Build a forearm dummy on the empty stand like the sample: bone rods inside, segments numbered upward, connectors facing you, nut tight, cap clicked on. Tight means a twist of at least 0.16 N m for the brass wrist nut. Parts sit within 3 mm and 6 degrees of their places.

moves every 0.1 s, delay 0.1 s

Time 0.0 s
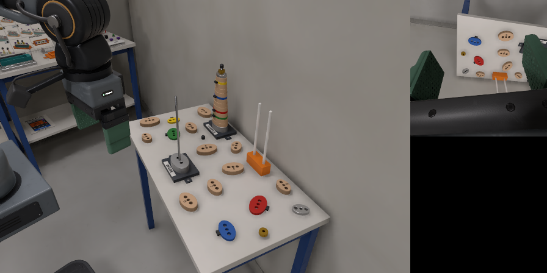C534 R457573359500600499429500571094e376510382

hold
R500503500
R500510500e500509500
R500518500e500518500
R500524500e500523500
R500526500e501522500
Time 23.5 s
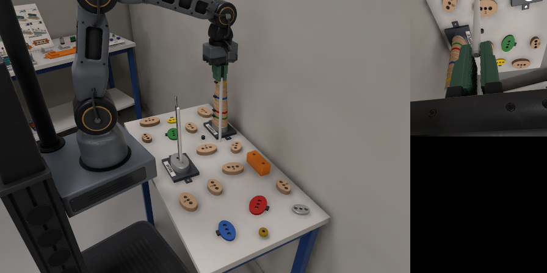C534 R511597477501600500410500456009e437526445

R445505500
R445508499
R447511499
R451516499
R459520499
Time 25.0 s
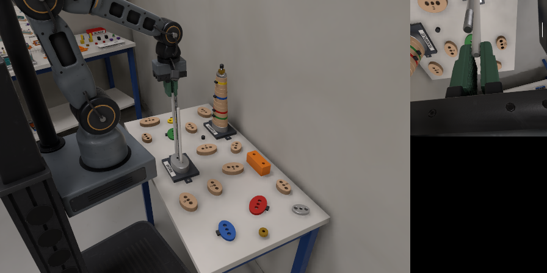C534 R474609474500600500410500456009e409526429

R502506496
R501506498
R500506500
R500506500
R500508500
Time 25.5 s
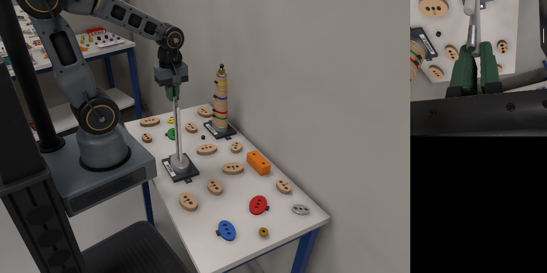C534 R475612473500600500410500456009e410526431

R501510500
R501511500
R500511500
R500507500
hold
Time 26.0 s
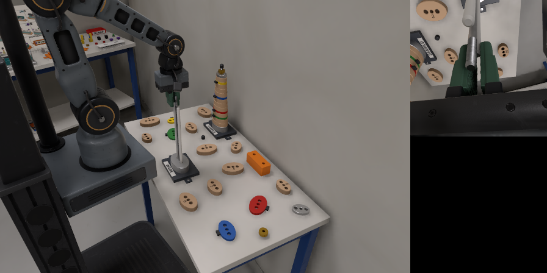C534 R475618473500600500410500456009e413526432

hold
R500500500500500500505
hold
hold
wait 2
R500498500
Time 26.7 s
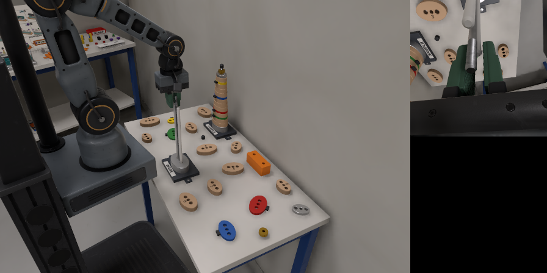C534 R475618473500600500410500456014e413526433

R500495500
R500492500
R500491500
R500492500
R500493500
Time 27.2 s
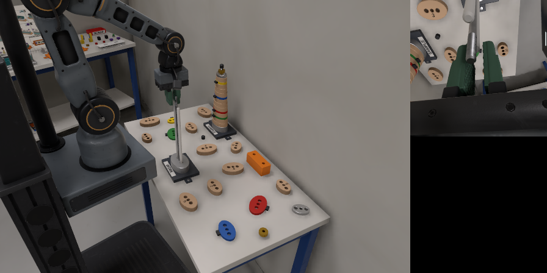C534 R475615473500600500410500456014e412526432

R500496500
R500498500
hold
hold
R498489505500504500540
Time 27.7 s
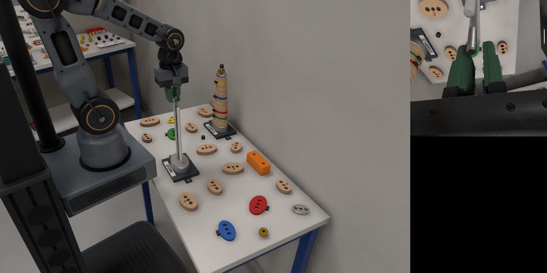C534 R475613473500600500410500456014e411526431

R494479513500509500540
R487475526500514500540
R482481536500517500540
R480493542500519500540
R479505543500520501540
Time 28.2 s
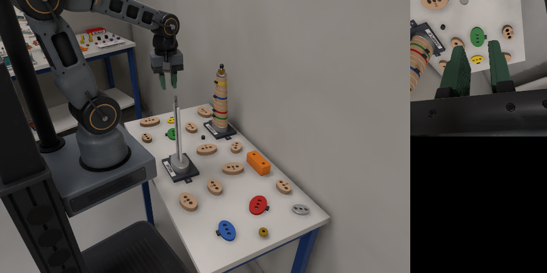C534 R471604482501600500404500473029e411526428

R480515541501520501537
R481521537501520501500
R482525534501520500500
R483527532500520500500
R484529530500520501500
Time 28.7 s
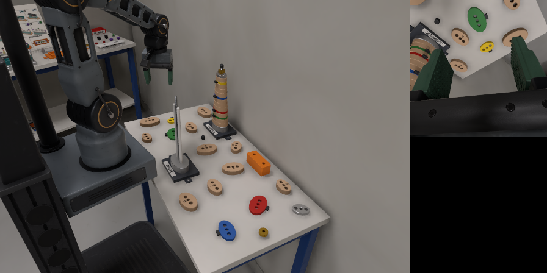C534 R460612503501600500400501509074e422525436

R485530529501520501500
R486531527501520500500
R486532526501520500500
R486533525500520500500
R486534525500521500500
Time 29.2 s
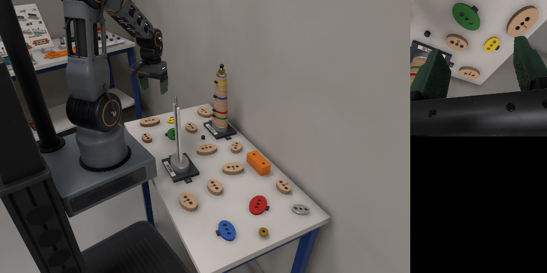C534 R452627517500600500410500544075e428526453

R487534525501520500500
R486536524501520500500
R486537524501520501500
R486538524501520501500
R486540524500520500500
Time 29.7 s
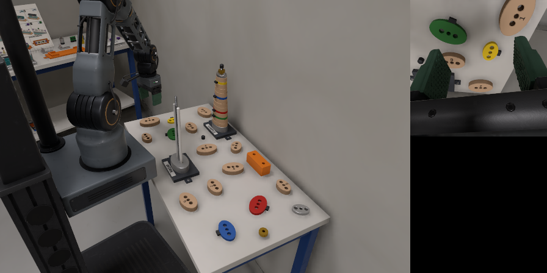C534 R445645530500600500432500573075e431533473

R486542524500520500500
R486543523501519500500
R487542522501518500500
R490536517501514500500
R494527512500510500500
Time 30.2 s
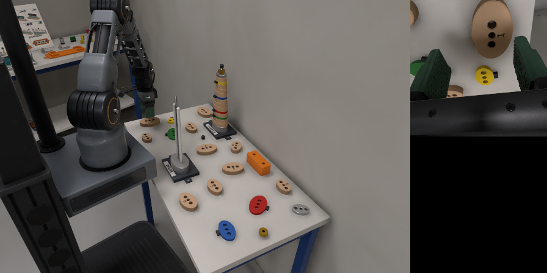C534 R437667542500600500461500592075e431547493

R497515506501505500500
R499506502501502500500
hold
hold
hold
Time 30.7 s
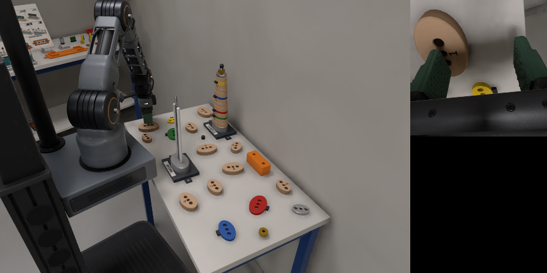C534 R435674546500600500470500595075e430553499

R501496491500502500500
R502493483500504500500
R502493476500505500500
R501495473500506500500
R500502479499505500500
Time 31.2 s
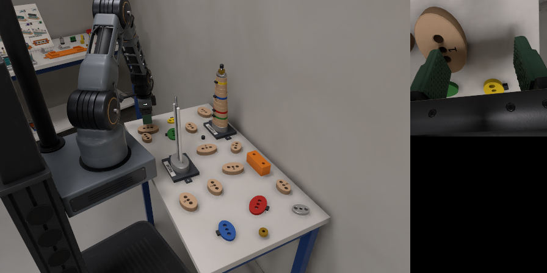C534 R436672540500600500474500597075e430549495

R499508488499504500500
R499509495
hold
hold
hold
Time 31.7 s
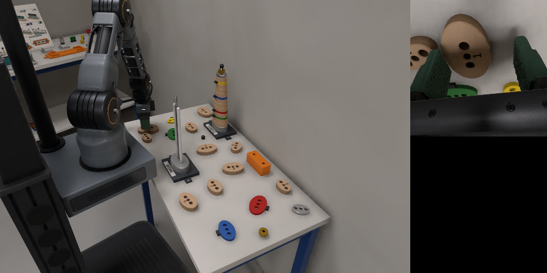C534 R436674533500600500480500598075e431548495

R500488500500500500512
R500475500
R500462500
R500454500
R500450500
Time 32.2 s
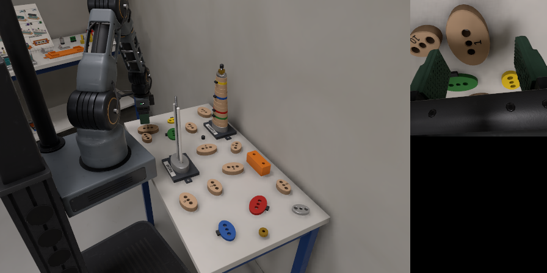C534 R436665534500600500480500598081e430543488

R500448499
R500447500
R500446500
R500446500
R500447500
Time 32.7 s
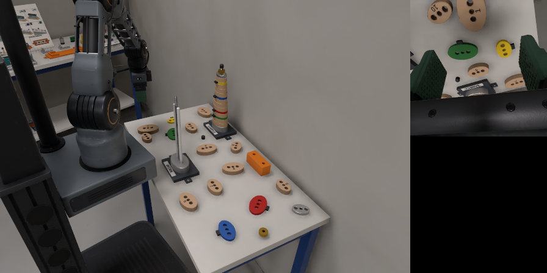C534 R436637534500600500480500598087e427531470

R500447500500500501500
R500447500
R500450500
R500454500
R500463500
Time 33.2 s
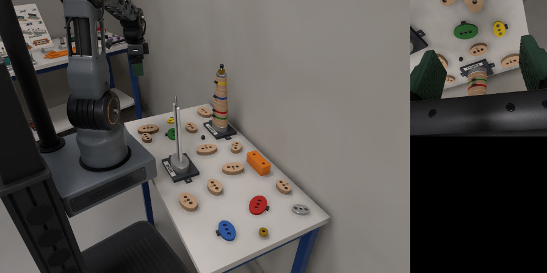C534 R436610534500600500480500598087e425526455

R500473500
R500487500
hold
R501500500
hold
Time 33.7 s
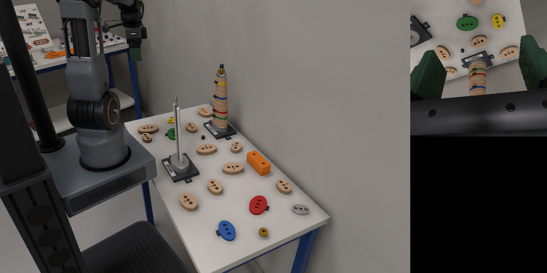C534 R436598533500600500480500598087e425526452

hold
hold
R501511497500504500468
R502523493500508500500
R503533489500513500500
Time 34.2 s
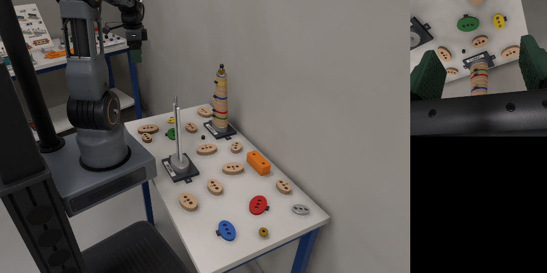C534 R436601533500600500484500599087e425526452

R504537487500516500500
R504540486500518500500
R504539487500518500500
R504538487500518500500
R504537487500519500500
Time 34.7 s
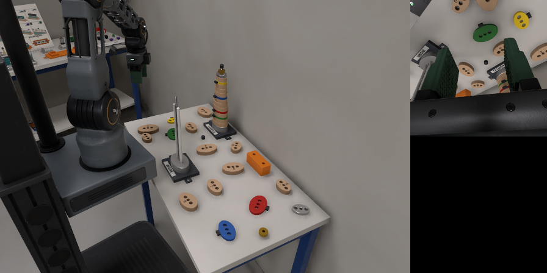C534 R438621526500600500514500599055e426526454

R504536487500519499500
R504535488500519499500
R503535489500518500500
R503536488500518500500
R503536488500519500500
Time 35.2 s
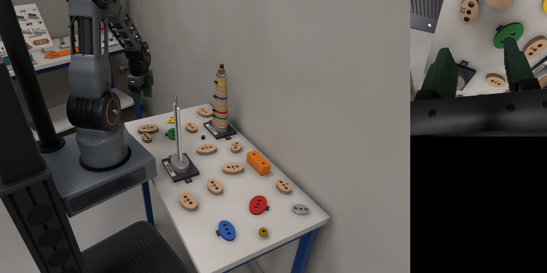C534 R440640520500600500546500589055e428528461

R503537488500519500500
R503538489500518500500
R503539490500518500500
R503540490500518500500
R502539492500517500500
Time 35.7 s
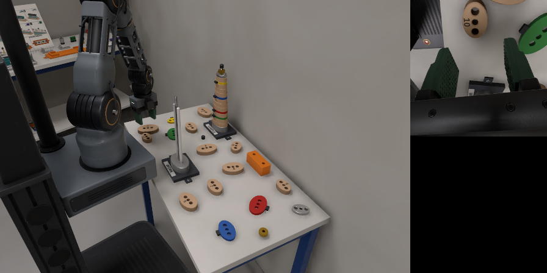C534 R441660514500600500573501568055e432533474

R501533495501513500500
R501525497501509499500
R500513499
R500504500500501500500
hold
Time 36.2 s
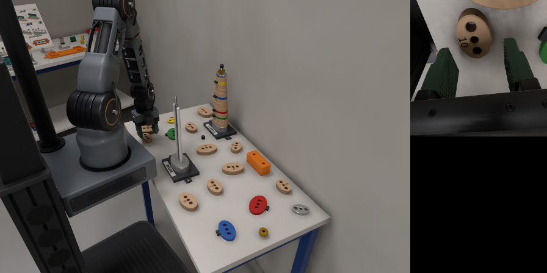C534 R442673511500600500584500554055e435542486

hold
R499508500
R499515499
R499517499
R500513499
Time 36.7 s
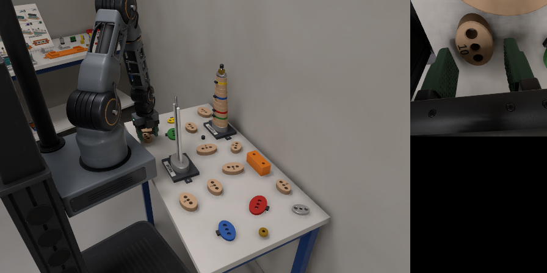C534 R441677511500600500584500554055e436544489

R500507499
R500503500
hold
hold
R500500500500500500478
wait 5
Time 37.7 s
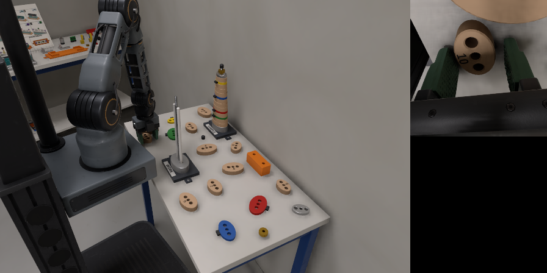C534 R441680511500600500584500554055e437547492

hold
hold
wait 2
R500499499
R503496495
R506494491
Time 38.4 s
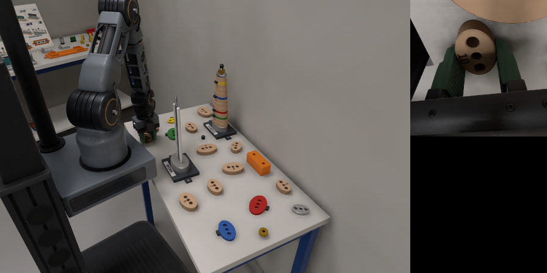C534 R441680511500600500584500554038e437547492

R508496488
R508500487
R507503490
R505505493
hold
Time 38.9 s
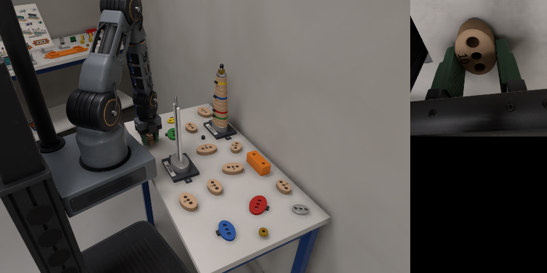C534 R445679506500600500584500554038e440545489

hold
hold
R500500500500500500537
hold
hold
hold
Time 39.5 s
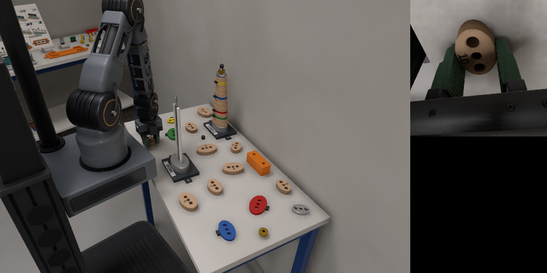C534 R445680505500600500584500554038e441546490

hold
hold
hold
hold
hold
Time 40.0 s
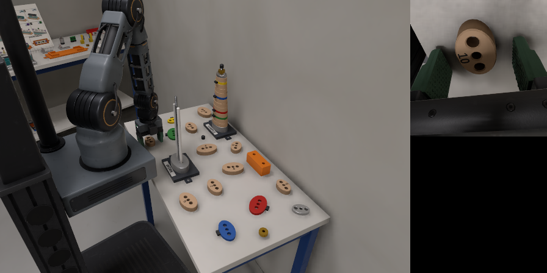C534 R445680505500600500584500554075e441546490

hold
R500494500
R500483500500499500500
R499474500500495500500
R498472502500488500500
R497475506500483500500
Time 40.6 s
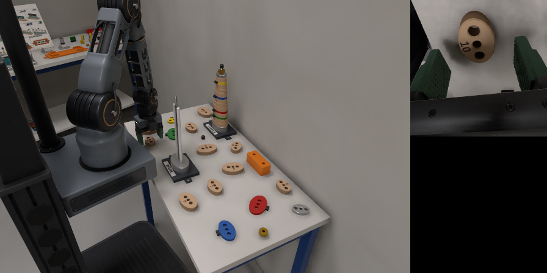C534 R445674505500600500582500557075e439541485

R495478509500481500500
R493481513500481500500
R492484515500480500500
R492489517500481500500
R492492519500481500500
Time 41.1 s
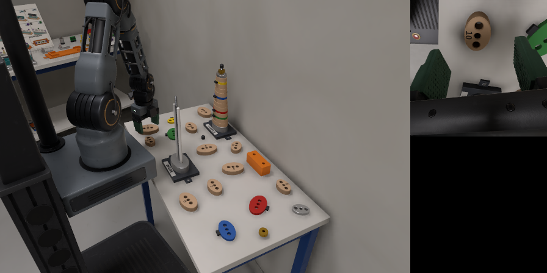C534 R442663510500600500559500581075e433535476

R492496520500480500500
R493500520500480500500
R493503520500481500500
R493506520500481500500
R493510519500481500500
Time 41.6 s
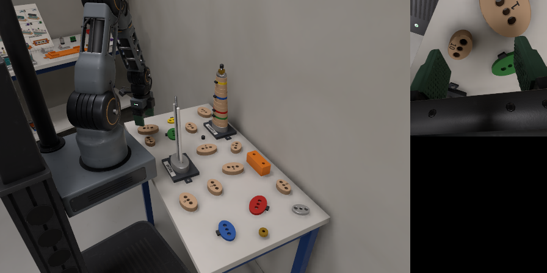C534 R438661520500600500527500596075e431536480

R495514517500481500500
R496517514500481501500
R497520510500482501500
R498520507500484500500
R499517504501488500500
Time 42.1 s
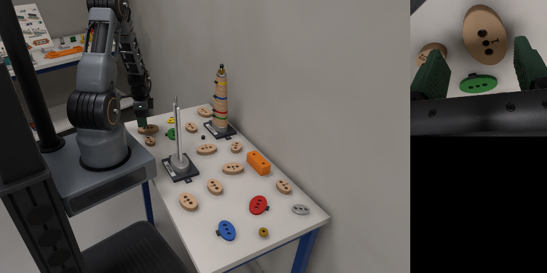C534 R436669528500600500493500600075e430543489

R500511501501493500500
R500505500500497500500
hold
hold
hold
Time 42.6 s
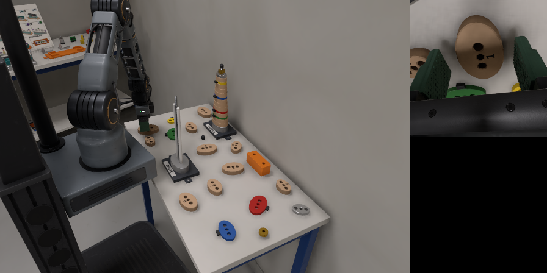C534 R435674529500600500481500598075e431547493

R500508499
R500516499
R500517499
R500513500
R500507500
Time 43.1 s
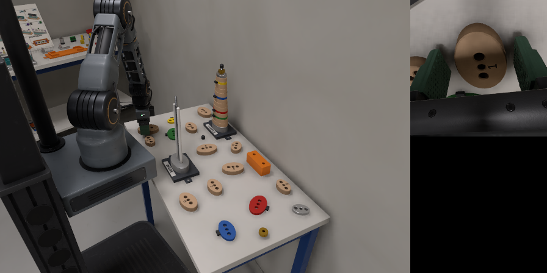C534 R435679529500600500481500598075e431550496

hold
hold
R500500499500500500478
hold
R500500500
hold
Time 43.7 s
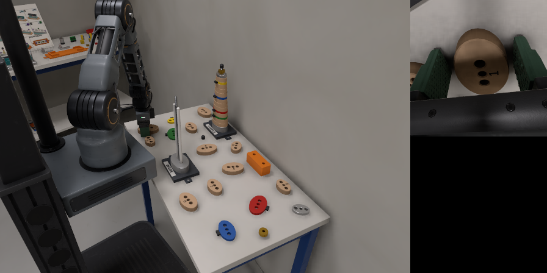C534 R435681529500600500481500598069e431552498

hold
hold
R500498500
R500489500500500500494
R501479499500499500500
R504468495500494500500
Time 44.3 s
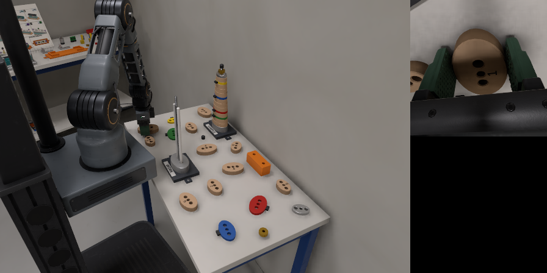C534 R435679529500600500481500598059e431550496

R508463490500489500500
R510464489500487500500
R508472490500489500500
R505484494500493500500
hold
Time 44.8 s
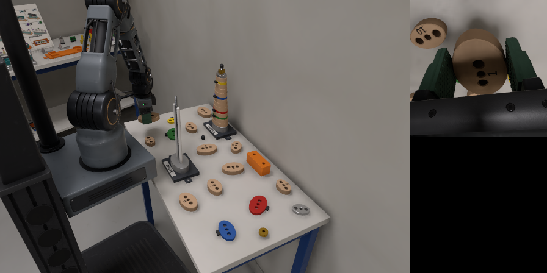C534 R439662525500600500465500594059e431539483

hold
hold
R504487495500495500500
R508474490500489500500
R511465486500485500500
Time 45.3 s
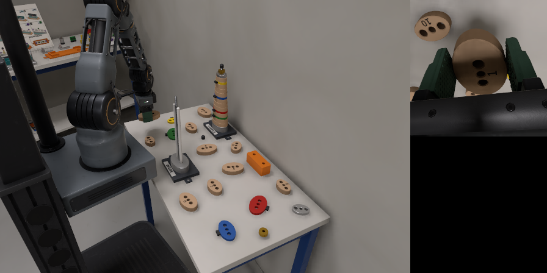C534 R440659524500600500460500592059e431537480

R513463484500483500500
R514462483500481499500
R513462481499481499500
R513464482499481500500
R514464482499481500500
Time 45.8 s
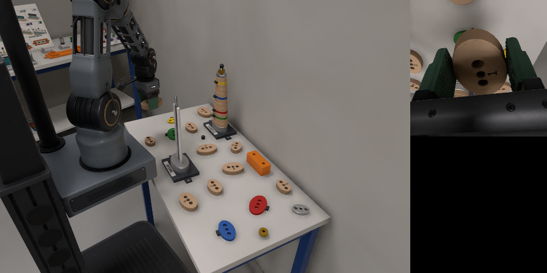C534 R446640515500600500434500575059e429528459

R514466481500481500500
R513467481500481500500
R514467481500481500500
R515467480499481499500
R515468479499481499500
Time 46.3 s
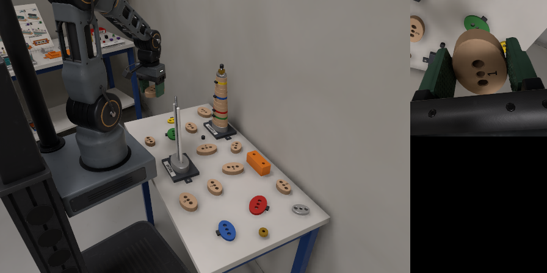C534 R453622506500600501412499548059e424525441

R515468478500480500500
R515469476500480500500
R516471475500481500500
R517472474499481500500
R518472472499481500500
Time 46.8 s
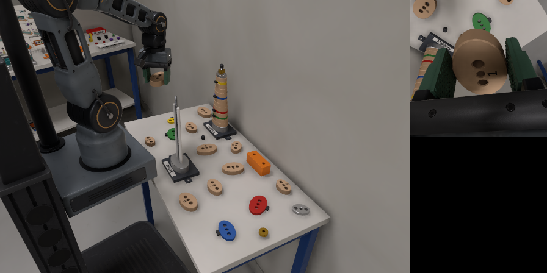C534 R461606494500600501401500514059e415526428

R520475469500481499500
R522479466500481499500
R524488463499481499500
R524498461499481499500
R522512463499482500500
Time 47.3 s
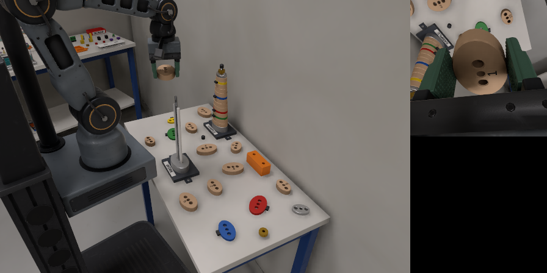C534 R472594477500600501402500480059e406528426

R519521469499484500500
R513523480499489499500
R507520490500493499500
R503512496
hold
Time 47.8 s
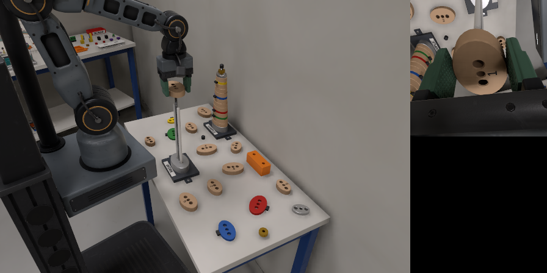C534 R480603463500600500410500457059e405527431

hold
hold
R500501500500500500509
R500503500
R500505499
R500507500
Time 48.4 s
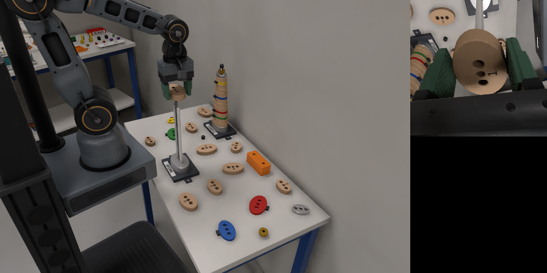C534 R480605463500600500410500456059e406527432

R500509500
R500510500
R500510500499500500500
R500511500497501499500
R501509500493501497500
